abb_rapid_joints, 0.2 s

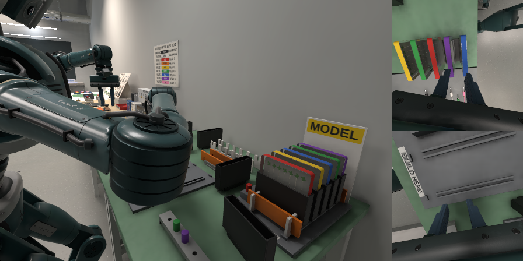R joints 68 57 -72 127 -100 96 -23, 357 -212 82, 0 0 -100, 100 0 0, 36. L joints 124 71 -103 134 -69 97 -45, 304 260 220, -1 0 -100, -95 31 1, 30. Torso joints 349. Base. Camera 149 -684 358, 53 80 -28, 84 -55 1
T_ROB_R: MoveAbsJ [68.2,57.4,-72.5,126.9,-100.1,95.9,-23.0], vmax, fine, tool0;
T_ROB_R: g_MoveTo 36.4;
T_ROB_L: MoveAbsJ [124.2,70.9,-103.2,133.6,-68.6,96.6,-45.4], vmax, fine, tool0;
T_ROB_L: g_MoveTo 29.8;
Set_torso [349.2];
Set_base [0.0,0.0,0.0];

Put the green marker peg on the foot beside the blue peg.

T_ROB_R: MoveAbsJ [66.2,68.2,-71.0,129.4,-98.8,93.0,-30.6], vmax, fine, tool0;
Set_base [-0.3,0.1,0.0];
